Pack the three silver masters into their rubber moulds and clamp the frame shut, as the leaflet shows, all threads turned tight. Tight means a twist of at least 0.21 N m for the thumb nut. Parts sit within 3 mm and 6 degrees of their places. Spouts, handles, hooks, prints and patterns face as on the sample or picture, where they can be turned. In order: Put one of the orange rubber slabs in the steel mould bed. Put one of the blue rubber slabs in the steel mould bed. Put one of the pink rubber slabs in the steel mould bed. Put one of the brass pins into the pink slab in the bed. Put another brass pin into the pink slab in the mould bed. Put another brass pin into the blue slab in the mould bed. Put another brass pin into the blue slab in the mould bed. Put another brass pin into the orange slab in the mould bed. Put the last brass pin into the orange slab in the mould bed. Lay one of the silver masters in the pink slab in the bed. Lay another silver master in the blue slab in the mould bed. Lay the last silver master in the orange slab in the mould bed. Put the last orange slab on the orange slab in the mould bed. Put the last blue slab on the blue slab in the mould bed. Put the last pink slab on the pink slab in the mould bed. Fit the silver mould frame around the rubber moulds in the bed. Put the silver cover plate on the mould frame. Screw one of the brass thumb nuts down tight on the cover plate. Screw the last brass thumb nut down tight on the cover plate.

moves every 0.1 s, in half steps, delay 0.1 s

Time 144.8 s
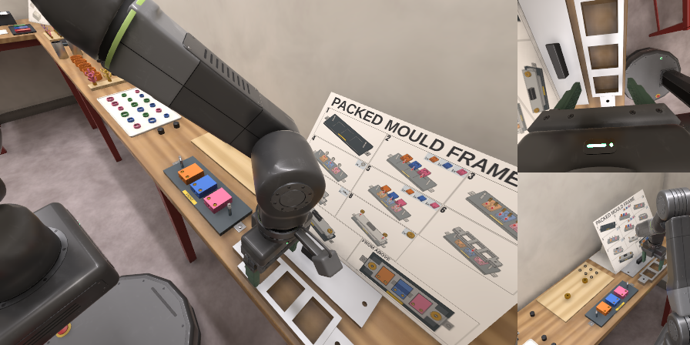C543 R511604298500600501427501432087e450476307

R519510474
R508512485
R503510494
R500508498
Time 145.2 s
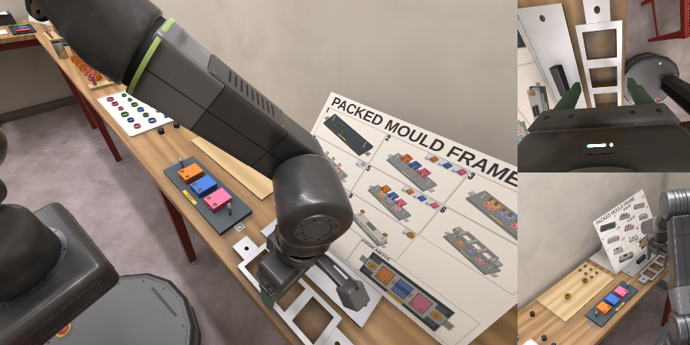C543 R516607291500600500427500432087e454480304

hold
hold
hold
hold
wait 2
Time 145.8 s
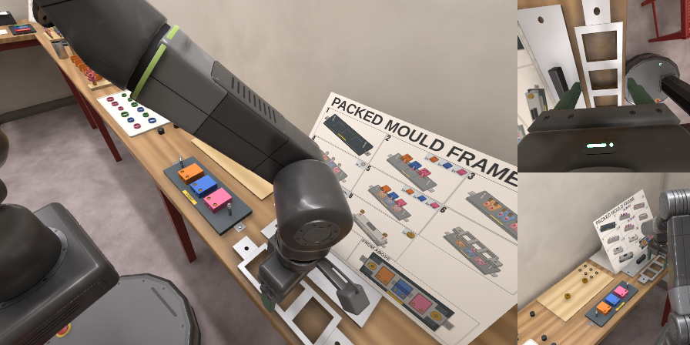C543 R516608291500600500427500432087e455480303

hold
R496516502
R496532502
R496536502
R498528500
R498516500
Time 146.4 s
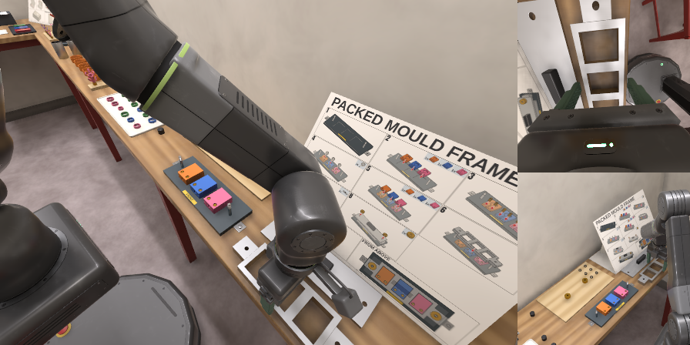C543 R516613291500600500427500432087e458483304

hold
hold
R498498500500500500460
R498498500500500500460
R498498500500500500460
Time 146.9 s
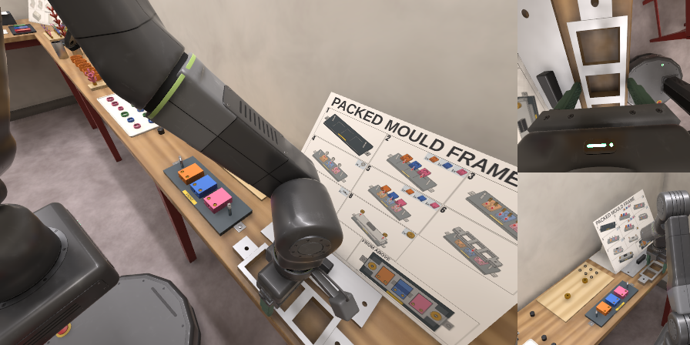C543 R516616291500600500427500432087e460484304

R498498500500500500460
R498498500500500500490
R498498500500500500490
R498498500500500500490
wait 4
R498492500
R496480500
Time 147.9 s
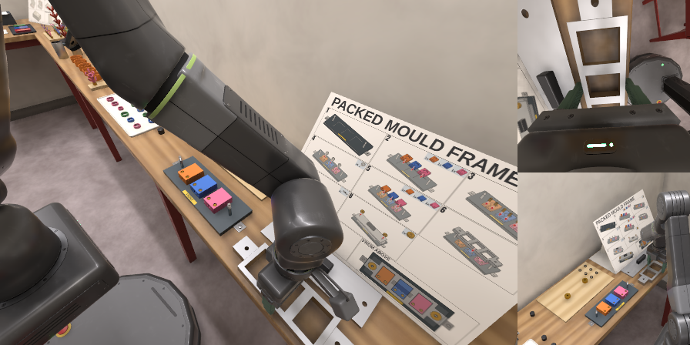C543 R516616291500600500427500432078e460484304

R493456507
R484434518
R467426542
R449432562
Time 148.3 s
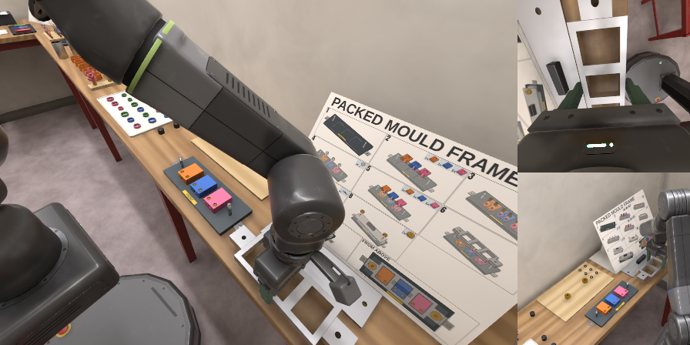C543 R514606294500600500427500432078e454479305

R438450575
R435468582
R433480586
R431486586
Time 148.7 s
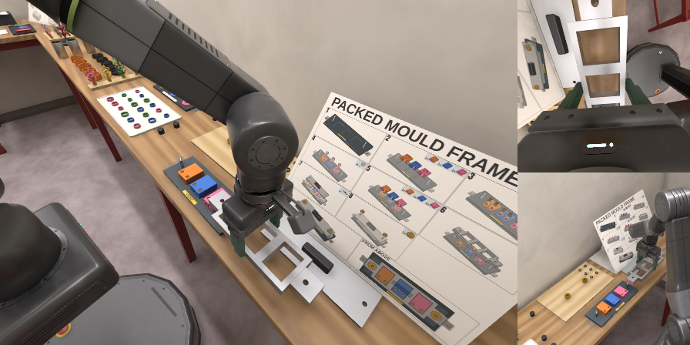C543 R501597311500600500427500432078e439470311

R431492586
R431494586
R431496586
R431498586
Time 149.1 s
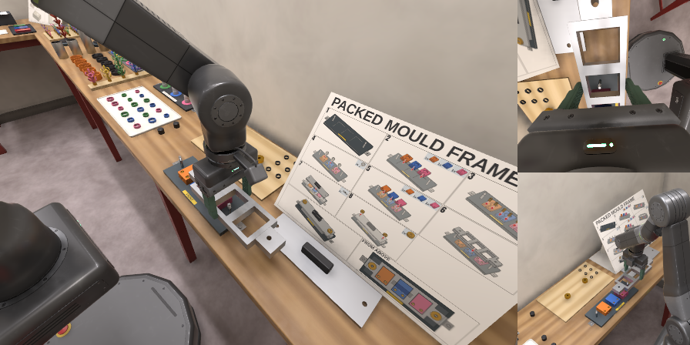C543 R486595330500600500427500432078e429466318

R431498584
R435498582
R445502569
R456506555
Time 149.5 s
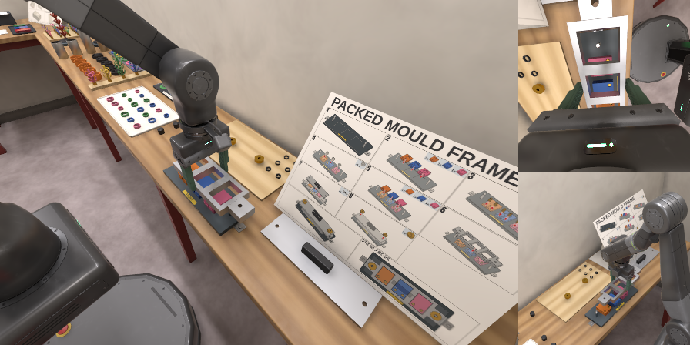C543 R472596348500600500427500432078e420464325

R470508538
R480508522
R489512511
R495512507
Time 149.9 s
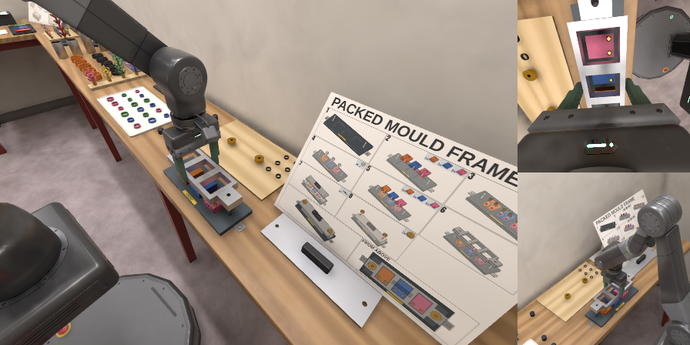C543 R466598355500600500427500432078e417465329

R498508502
R498502500
hold
hold
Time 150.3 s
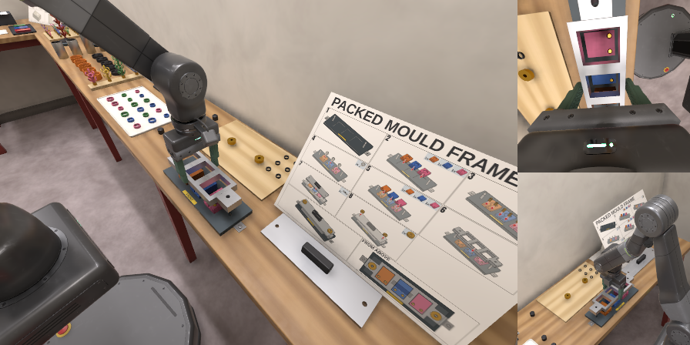C543 R466600356500600500427500432078e419466331

hold
hold
R500496498
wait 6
R500500498
R498506498
R498510498
R498514498
